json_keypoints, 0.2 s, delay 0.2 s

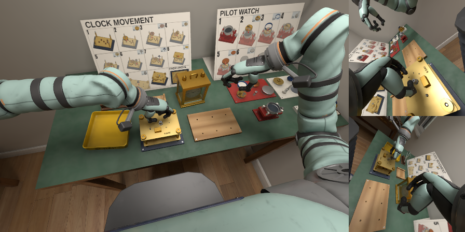R 363 -262 211, 0 0 -100, 54 84 0, 12, tips 14 22 90, 15 56 91, 5 37 62. L 355 -27 116, -3 -2 -100, -18 98 -1, 11, tips 15 -23 91, 15 -56 92, 5 -36 62. Base. Head -12 53. Camera 113 -16 534, 50 -12 -86, -21 -98 2
{"right": {"points": [363.3, -261.9, 331.3, 354.4, -275.1, 211.3, 371.7, -248.3, 211.3], "thumb": [13.9, 22.2, 90.4], "index": [14.6, 56.5, 91.2], "middle": [5.4, 36.8, 62.2]}, "left": {"points": [358.5, -24.7, 236.3, 352.5, -11.4, 116.2, 358.0, -41.7, 116.6], "thumb": [14.7, -22.6, 90.8], "index": [14.6, -55.6, 91.6], "middle": [4.9, -36.5, 62.1]}, "base": [0.0, 0.0, 0.000], "head": [-0.208, 0.931]}

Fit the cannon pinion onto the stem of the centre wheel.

{"right": {"points": [363.1, -261.9, 331.3, 354.1, -275.5, 211.3, 371.7, -248.3, 211.3], "thumb": [13.9, 22.4, 90.1], "index": [14.7, 55.8, 91.3], "middle": [5.4, 37.0, 62.1]}, "left": {"points": [343.6, 26.3, 294.8, 337.4, 39.6, 174.8, 342.8, 9.3, 175.1], "thumb": [14.8, -22.7, 90.8], "index": [14.6, -55.5, 91.3], "middle": [4.7, -36.6, 62.4]}}
